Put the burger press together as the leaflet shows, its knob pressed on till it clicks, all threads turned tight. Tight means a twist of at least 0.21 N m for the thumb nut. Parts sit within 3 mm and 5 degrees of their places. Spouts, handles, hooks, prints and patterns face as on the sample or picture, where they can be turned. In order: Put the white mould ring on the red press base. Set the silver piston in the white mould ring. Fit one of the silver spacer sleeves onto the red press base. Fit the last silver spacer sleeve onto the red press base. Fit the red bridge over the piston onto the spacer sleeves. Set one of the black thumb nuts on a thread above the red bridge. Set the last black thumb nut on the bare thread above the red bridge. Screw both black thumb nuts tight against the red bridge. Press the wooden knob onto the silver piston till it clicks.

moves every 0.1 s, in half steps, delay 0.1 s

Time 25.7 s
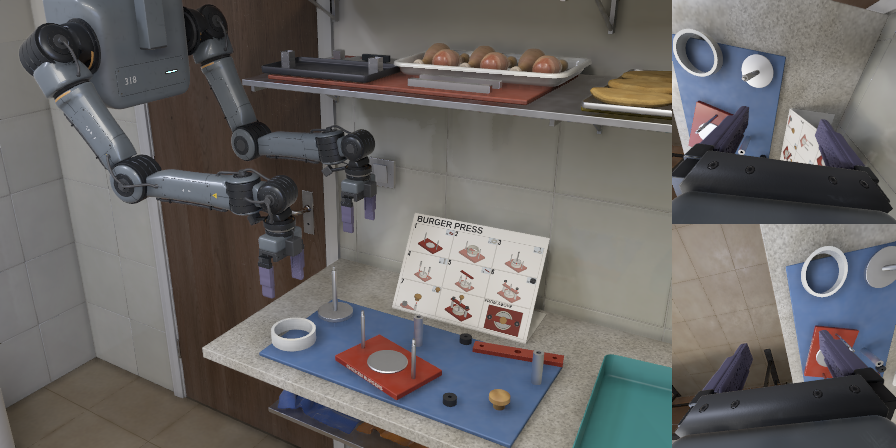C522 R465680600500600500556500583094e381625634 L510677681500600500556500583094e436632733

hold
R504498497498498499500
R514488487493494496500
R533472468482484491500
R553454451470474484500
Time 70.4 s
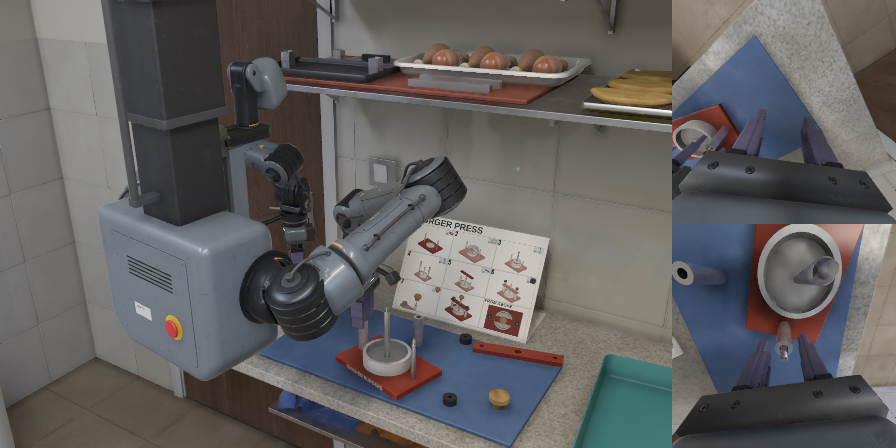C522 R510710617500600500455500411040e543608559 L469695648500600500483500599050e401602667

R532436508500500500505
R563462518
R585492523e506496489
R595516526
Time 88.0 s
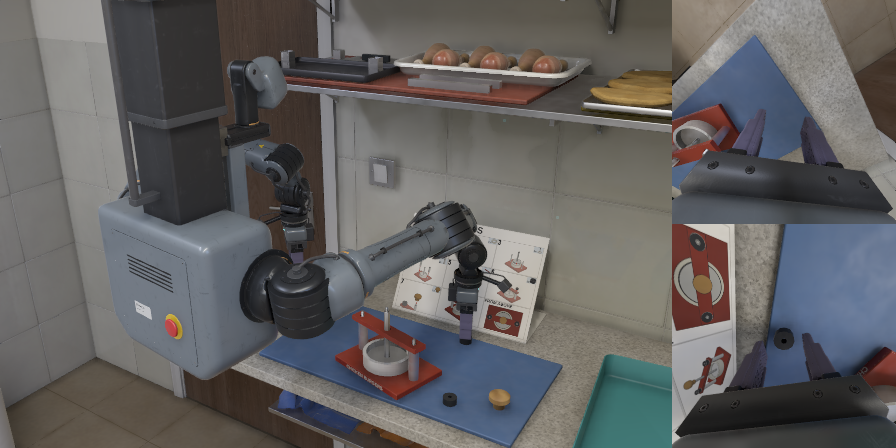C522 R573730628500600500479499402051e547634563 L469695648500600500483500599050e401602667

R500526500
R500518500
R500508500
R500502500
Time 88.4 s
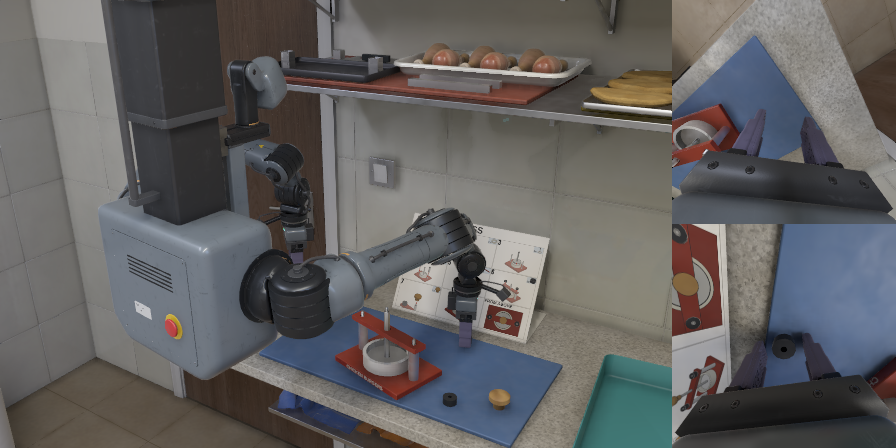C522 R573735628500600500479500402050e547637563 L469695648500600500483500599050e401602667

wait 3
R500500500500500500492
hold
hold
R494486499500496500500
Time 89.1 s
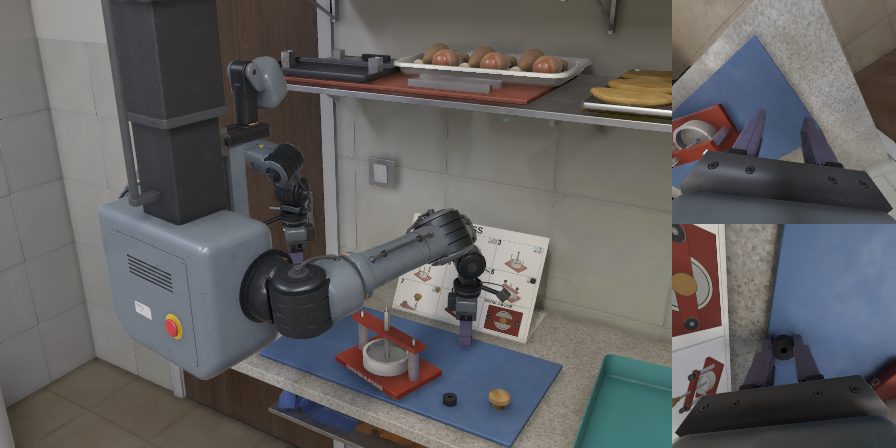C522 R573735628500600500479500402029e547637563 L469695648500600500483500599050e401602667

R483470498500492500500
R463454494500488500500
R439442488499484502500
R422436486499482502500
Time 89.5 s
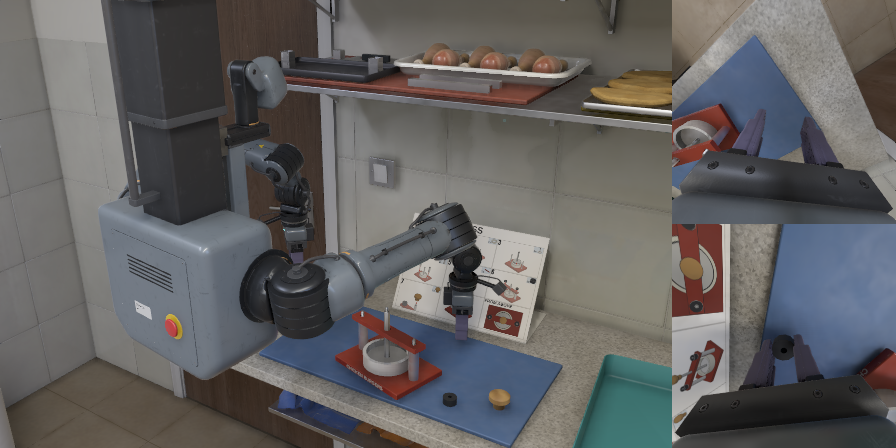C522 R567728627500600500486500401029e550628559 L469695648500600500483500599050e401602667

R414438486500480500500
R410442486500480500500e500450479
R409444483499482502500e494452486
R406446484499482502500
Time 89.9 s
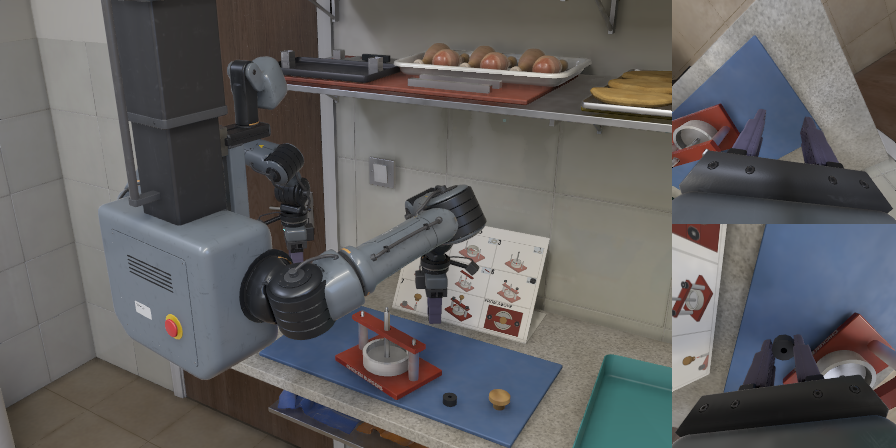C522 R548714623501600501501501400029e551617553 L469695648500600500483500599050e401602667

R406446486499482502500
R405450483499482502500
R404454485499480502500e479462505
R406458486499480502500e468448510
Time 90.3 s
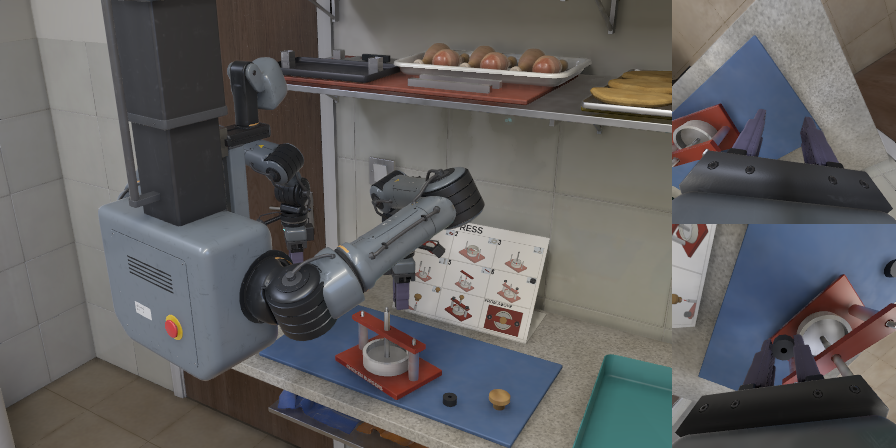C522 R527702620500600501515501401029e548609553 L469695648500600500483500599050e401602667

R413466485500480500500e469456511
R436482489500482500500e478478511
R461498493499486502500e488494510
R481502497
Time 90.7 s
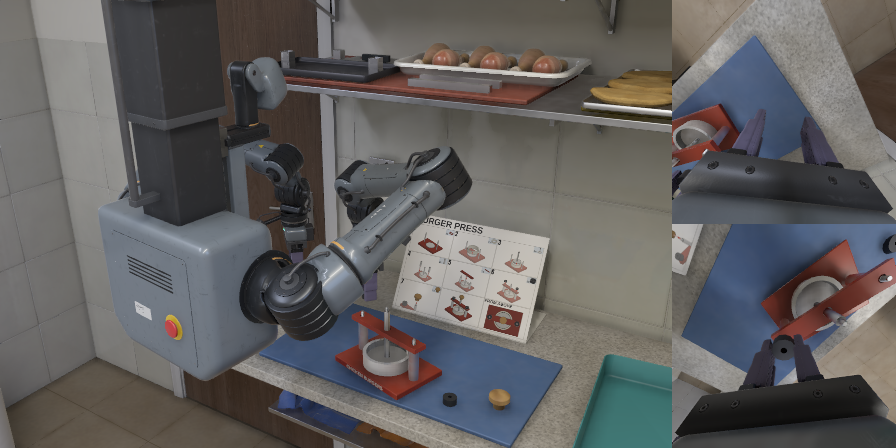C522 R510697617500600500529500404029e543603555 L469695648500600500483500599050e401602667

R496500500500498500500
hold
hold
R502512501
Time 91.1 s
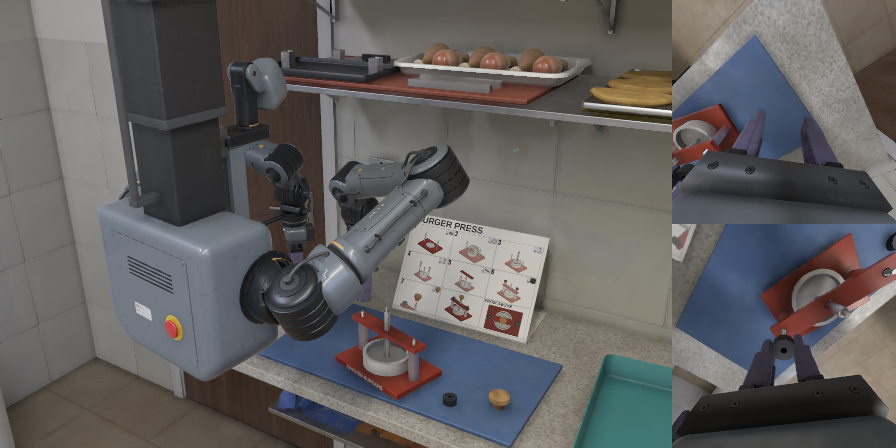C522 R509697617500600500531500405029e543603555 L469695648500600500483500599050e401602667

R502522501
R500532500
R500536500
R500532500
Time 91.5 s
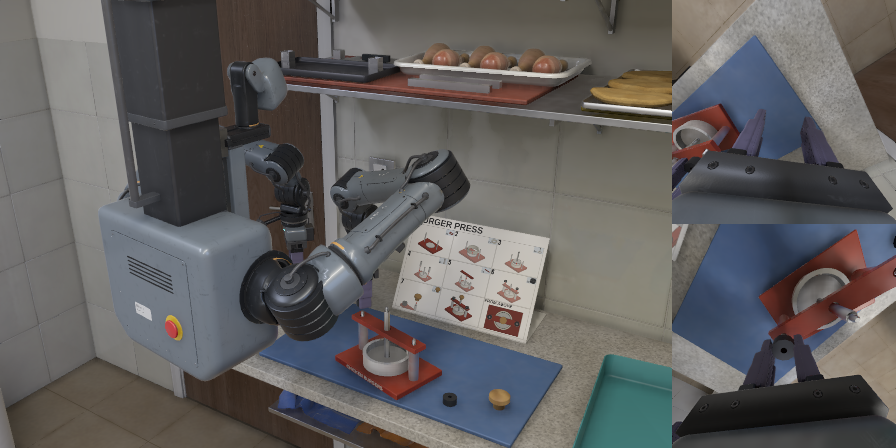C522 R509703617500600500531500405029e543607557 L469695648500600500483500599050e401602667

R500522500
R500516500
R500514500
hold
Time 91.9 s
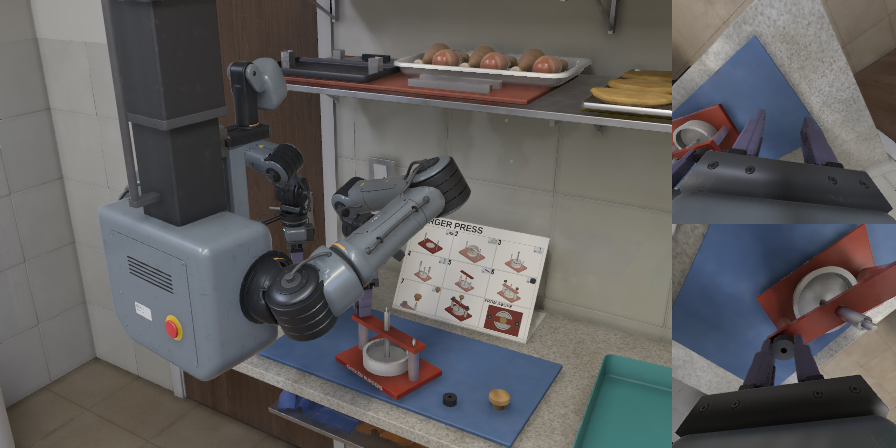C522 R509707617500600500531500405029e544609558 L469695648500600500483500599050e401602667

hold
R500502500500500500518
hold
hold
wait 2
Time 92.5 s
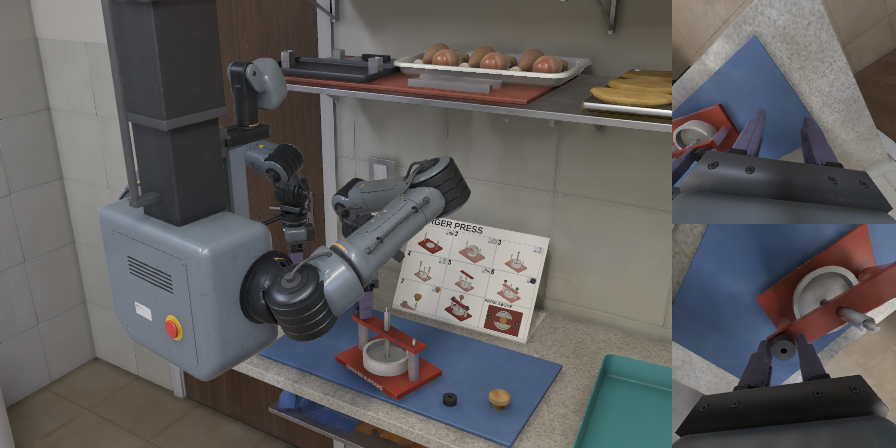C522 R509708617500600500531500405047e544609558 L469695648500600500483500599050e401602667

hold
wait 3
R500498500
R500494500
R500476500500498500500
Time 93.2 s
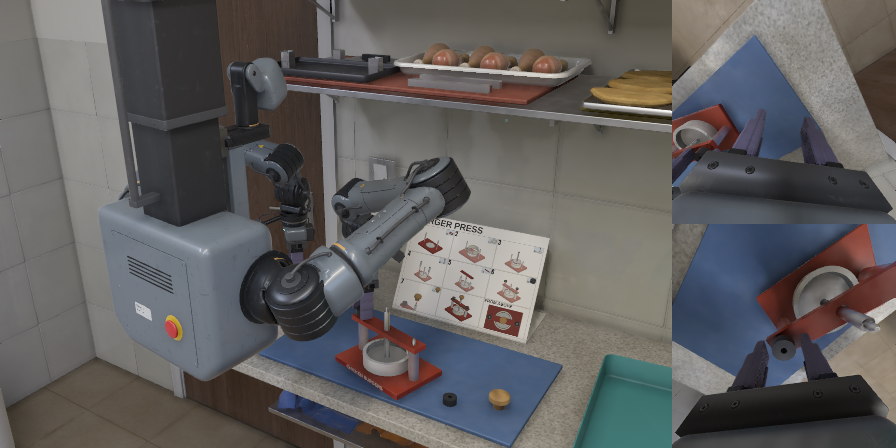C522 R509707617500600500531500405047e544609558 L469695648500600500483500599050e401602667

R504454497500496500500 L501500498
R514430487500490500500 L512498490
R527416471500482500503e506448446 L526496480
R544428451500476500500e515452429 L550494461
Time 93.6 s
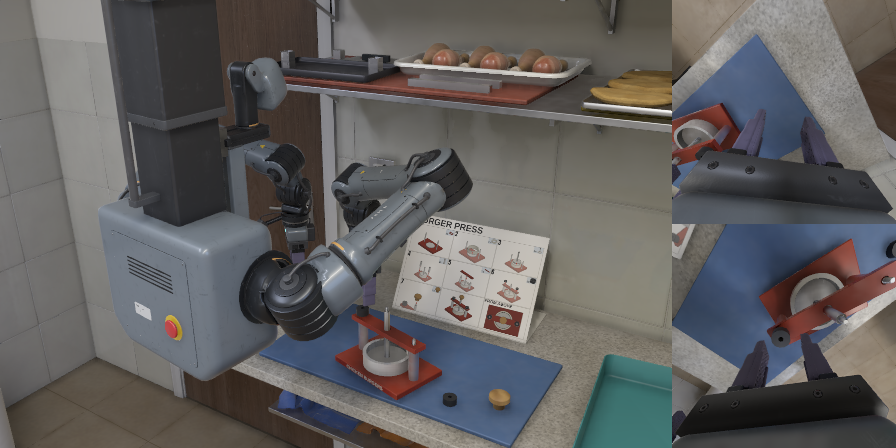C522 R512693614500600501539501408047e544601550 L472694646500600500483500599050e404602666

R558450433498472499500e524468416 L569494446
R565476424497470501500e532486410 L581496437
R569496421499470502500e534500410 L585496434
R571516422500470500500e533512411 L586498432
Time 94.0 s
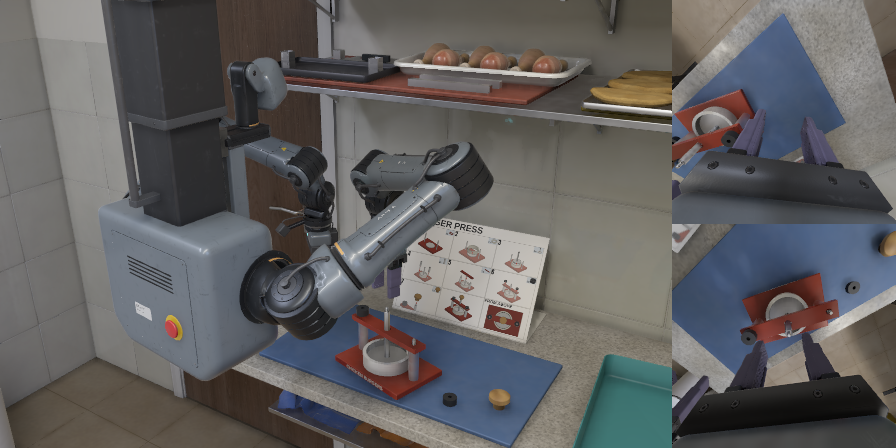C522 R526686598500600500558500419050e551597531 L489693633500600500483500599050e423601659

R568530423500470500500e531522417 L585504434
R564542426500472500500e527528424 L578514438
R563550429500474500500 L570522444
R557562435498476499500 L547528464
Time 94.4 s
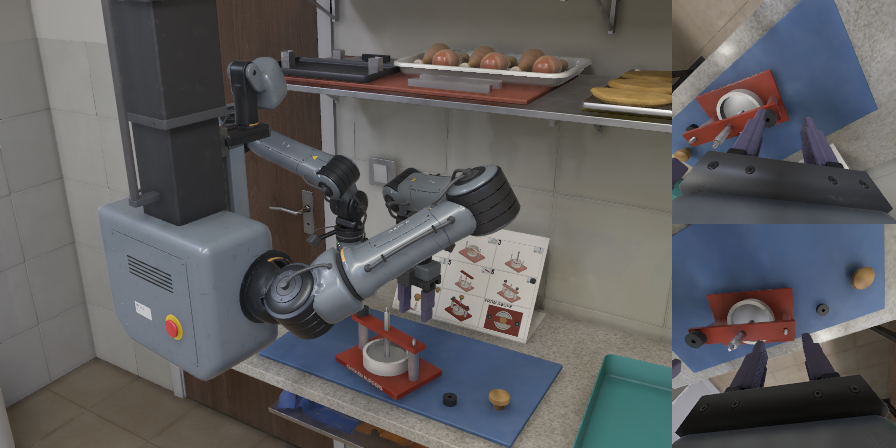C522 R541695582499600500574501433050e557603513 L506696619500600500483500599050e442603648

R552570440499476497500 L523526483
R545578449501476498500 L506516497
R540586455500478500500 L503506499
R531590467500482500500e518564478
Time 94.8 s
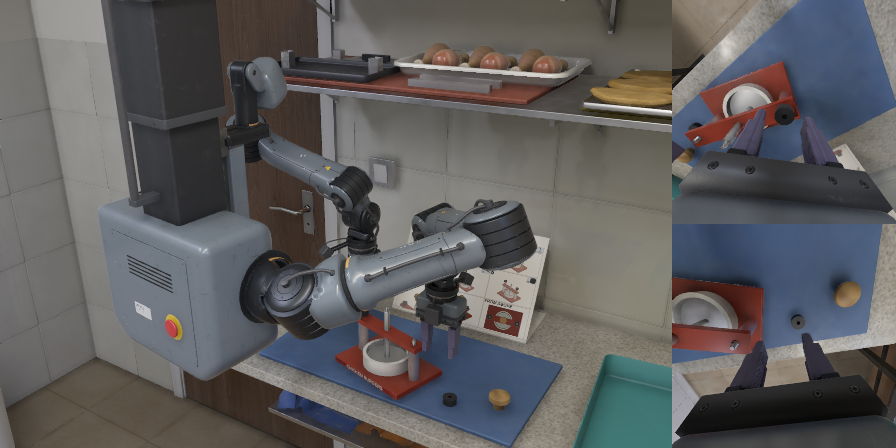C522 R551712570500600500585500448050e562614503 L510700617500600500483500599050e445606646

R521586477500486500500e518570483
R511566488501490498500e512556495
R505540496e506536501
R502518501e504516497
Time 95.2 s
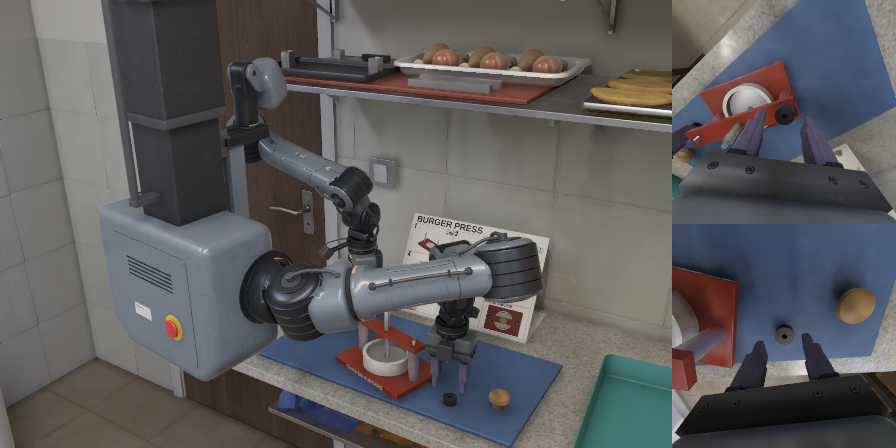C522 R554727566500600500589500455050e565626501 L510700617500600500483500599050e445606646

R500506500500500500500
hold
hold
R500506500 L500508500
R500516500 L499518502
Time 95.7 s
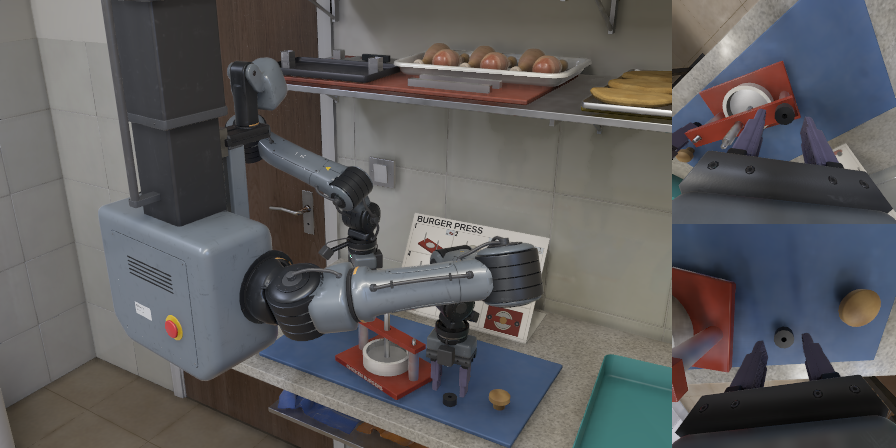C522 R554728566500600500589500455050e565627501 L510700617500600500483500599050e445607646

R500526500e503522504 L499526502e507508499
R502530501500500500471e505530498 L500530500500498500470
R500526500 L500526500
R500518500 L500518500
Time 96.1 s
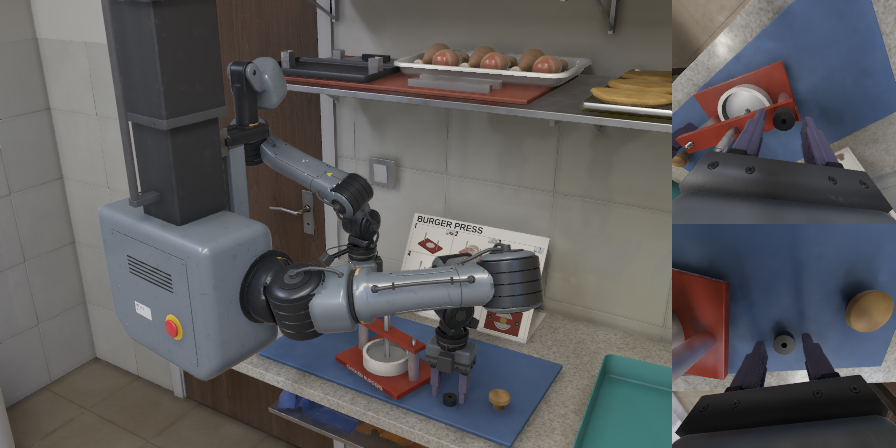C522 R554734566500600500589500455050e566632502 L509706617500600500482500598050e447609647

L500508500
hold
L500500500
hold
